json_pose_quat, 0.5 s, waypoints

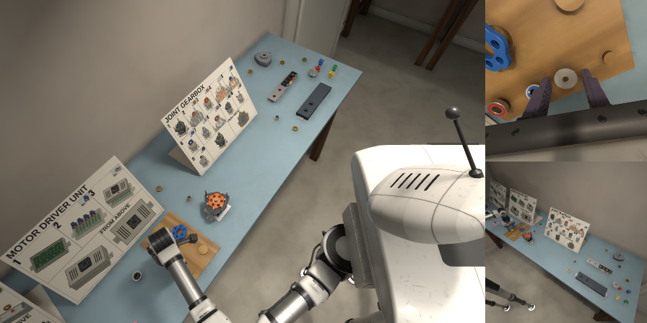R 755 -38 876, 0 0 -100, -64 77 0, 45. Base. Camera 513 232 1968, 1 -53 -85, -100 0 -1
{"arm": {"position": [0.755, -0.038, 0.876], "rotation": [0.001, -0.340, 0.940, -0.002], "gripper": 0.045}, "base": [0.000, 0.000, 0.000]}

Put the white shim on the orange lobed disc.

{"arm": {"gripper": 0.027}}
